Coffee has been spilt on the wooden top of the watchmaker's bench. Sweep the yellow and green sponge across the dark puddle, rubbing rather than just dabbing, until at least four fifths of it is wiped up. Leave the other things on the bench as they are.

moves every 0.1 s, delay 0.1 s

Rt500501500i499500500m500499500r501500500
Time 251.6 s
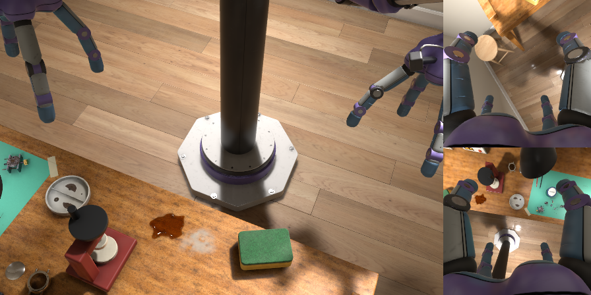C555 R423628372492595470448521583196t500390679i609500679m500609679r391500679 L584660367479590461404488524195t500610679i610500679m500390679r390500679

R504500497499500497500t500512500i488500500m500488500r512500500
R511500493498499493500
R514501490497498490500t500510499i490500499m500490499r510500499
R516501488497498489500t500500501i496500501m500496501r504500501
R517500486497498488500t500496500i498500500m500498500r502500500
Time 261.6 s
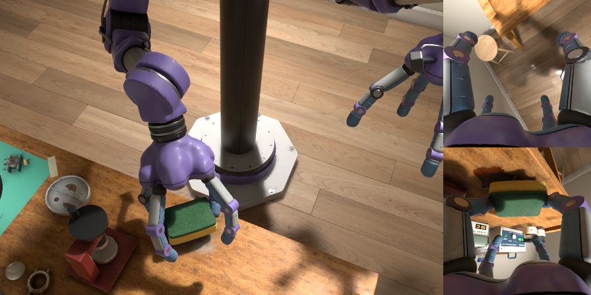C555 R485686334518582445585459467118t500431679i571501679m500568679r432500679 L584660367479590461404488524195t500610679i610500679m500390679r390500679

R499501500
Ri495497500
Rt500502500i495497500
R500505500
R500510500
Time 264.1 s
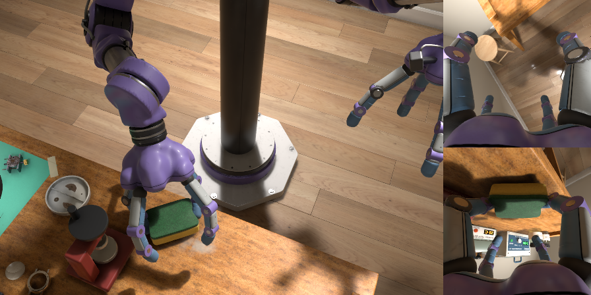C555 R475691337518582445585459467117t500432679i570500679m500568679r432500679 L584660367479590461404488524195t500610679i610500679m500390679r390500679

R499500508
R510501503i496497500
R520500496
R525500491
R522500488
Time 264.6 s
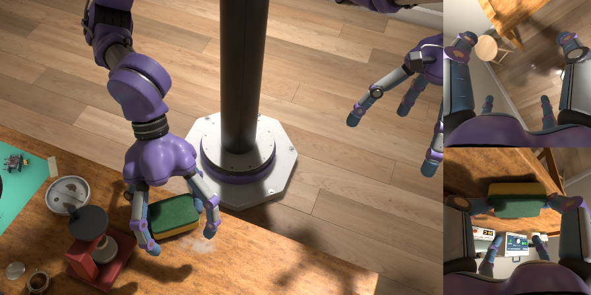C555 R479691338518582446585459468118t500432679i569500679m500568679r432500679 L584660367479590461404488524195t500610679i610500679m500390679r390500679

R516500488
R508500492i497497499
R503500497
hold
Rt500501501
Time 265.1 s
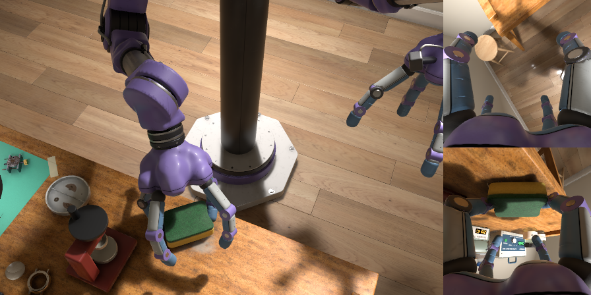C555 R484691334518582446585460467118t500432679i569500678m500568679r432500679 L584660367479590461404488524195t500610679i610500679m500390679r390500679

Ri496497500
R503493499
R507485497500501500500t500503500
R518481493500503500500
R529482490500506500500t500503499i496498500
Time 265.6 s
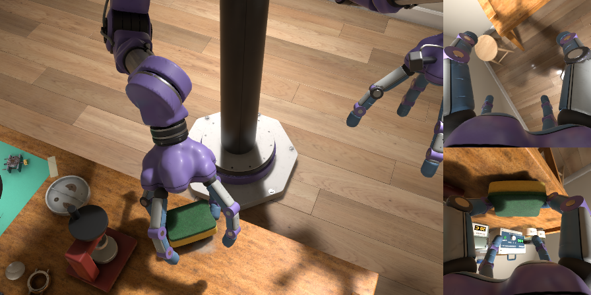C555 R487687333517582445585459466119t500430680i569499678m500568679r432500679 L584660367479590461404488524195t500610679i610500679m500390679r390500679

R538487486500509500500t500503499
R543492484500510500500t500503499i497498501
R545499484500510500500
R545504485499510501500
R539511487499509501500i496498500
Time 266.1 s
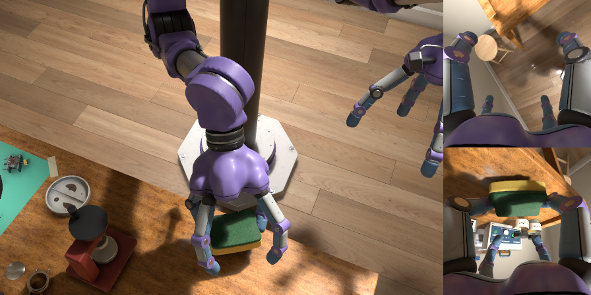C555 R507683325509582444578459453118t500432679i569500680m500568679r432500679 L584660367480590461404488524195t500610679i610500679m500390679r390500679

R532515489499506501500
R519517493499503500500i495498499
R509515497
R502510499
hold
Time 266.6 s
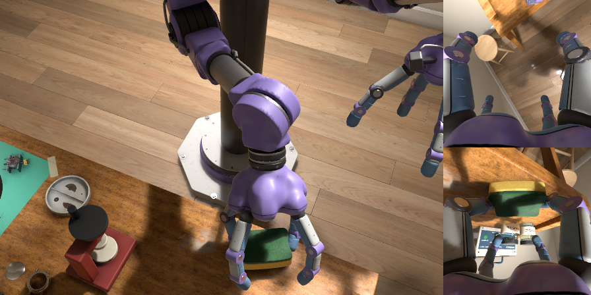C555 R519690321504582443575459448118t500431679i568500679m500568679r432500679 L584660367479590461404488524195t500610679i610500679m500390679r390500679

Ri497498499
hold
Rt500498500i502498500m500505500r495500500
Rt500483500i516498500m500517500r483500500
R500500499t500471499i531498499m500528500r472500499
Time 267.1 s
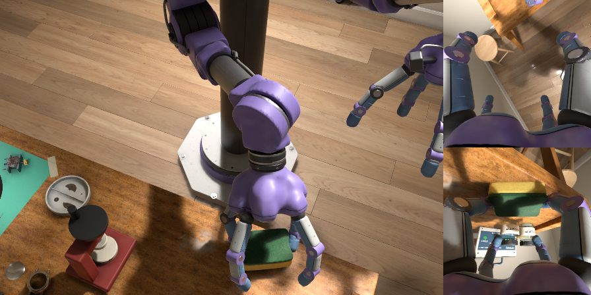C555 R519690321505582443575459448129t500426679i573500679m500574679r426500679 L584660367479590461404488524195t500610679i610500679m500390679r390500679

R500499498t500469498i532498498m500523500
Rt500480498i519500498r487500499
R500502499t500487498i512501499
hold
R500503499
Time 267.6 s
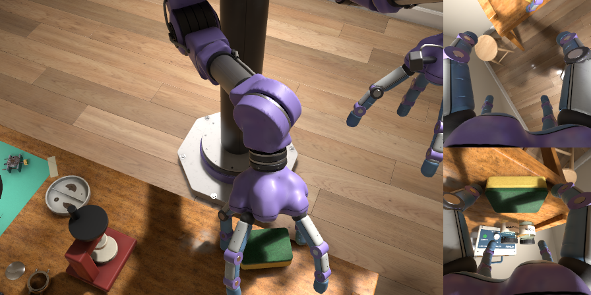C555 R519689320505582443575459448178t500399678i602499678m500597679r404500679 L584660367479590461404488524195t500610679i610500679m500390679r390500679

Ri496500500
R499503498t500496499i493500501
R499501499t500498500
R498492505t500500501
R498481513t500505502i496500501m500497501r503500501
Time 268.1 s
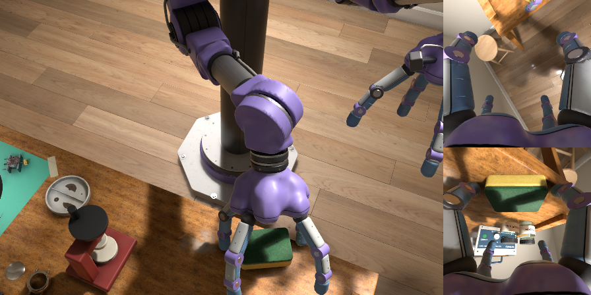C555 R519688320504582443575460447182t500396678i598500679m500597679r403500679 L584660367479590461404488524195t500610679i610500679m500390679r390500679

R499468520t500510503i492500502m500492502r508500502
R499461522t500506501i499500500m500501500r499500500
R498457521t500503500i497500500m500498500r502500500
R498458519t500500499i504500499m500505499r495500499
R499463515m500503499
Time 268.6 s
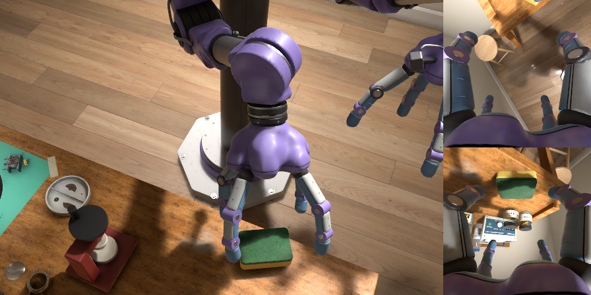C555 R518668331505581442575459448171t500404679i594500680m500594680r406500679 L584660367479590461404488524195t500610679i610500679m500390679r390500679

R499471511
R499483506
hold
R500499500
hold
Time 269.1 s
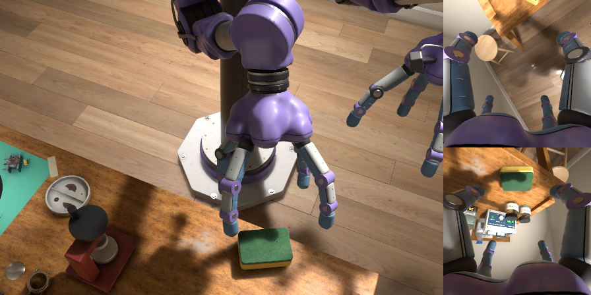C555 R518660334505582442575459448174t500404679i597500679m500597679r403500679 L584660367479590461404488524195t500610679i610500679m500390679r390500679

hold
hold
hold
hold
hold
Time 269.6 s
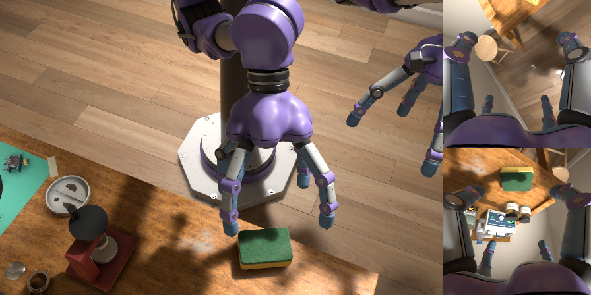C555 R518660334505582443575459448174t500404679i597500679m500597679r403500679 L584660367479590461404488524195t500610679i610500679m500390679r390500679

hold
hold
hold
hold
hold
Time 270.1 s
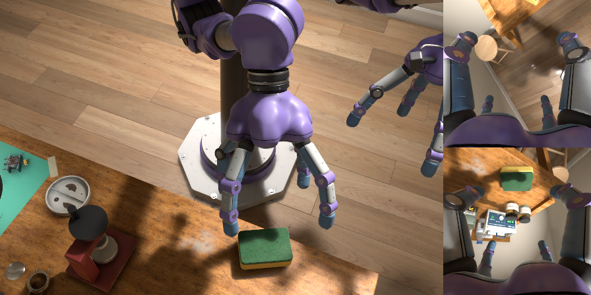C555 R518660334505582443575459448174t500404679i597500679m500597679r403500679 L584660367479590461404488524195t500610679i610500679m500390679r390500679

hold
hold
hold
hold
hold
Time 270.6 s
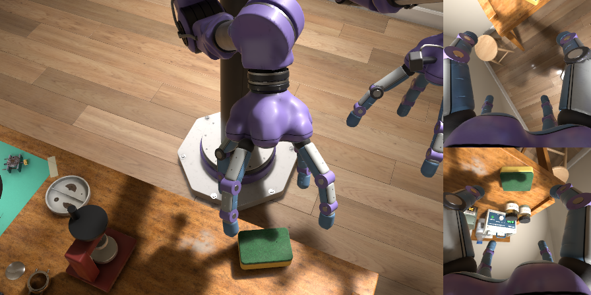C555 R518660334505582443575459448174t500404679i597500679m500597679r403500679 L584660367479590461404488524195t500610679i610500679m500390679r390500679

done
